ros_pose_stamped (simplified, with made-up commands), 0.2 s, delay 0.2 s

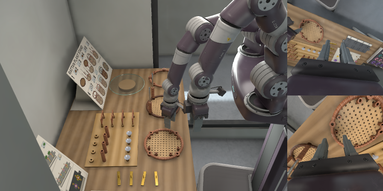R 413 49 77, 0 0 -100, 30 95 0, 45. L 292 272 308, 0 0 -100, -34 94 0, 32. Base. Camera 302 963 1010, 19 -75 -63, -98 -21 -5
right_pose: {position: {x: 0.4127, y: 0.0494, z: 0.0774}, orientation: {x: 0.153, y: 0.988, z: 0.000, w: 0.001}}
right_gripper: {position: 0.0453}
left_pose: {position: {x: 0.2918, y: 0.2723, z: 0.3080}, orientation: {x: -0.173, y: 0.985, z: -0.001, w: 0.000}}
left_gripper: {position: 0.0315}
base: {forward: 0.0000, left: 0.0000, turn_left: 0.000}

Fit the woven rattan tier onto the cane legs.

right_pose: {position: {x: 0.4133, y: 0.0476, z: 0.0766}, orientation: {x: 0.153, y: 0.988, z: 0.000, w: 0.000}}
left_pose: {position: {x: 0.2919, y: 0.2703, z: 0.3080}, orientation: {x: -0.173, y: 0.985, z: -0.001, w: 0.000}}
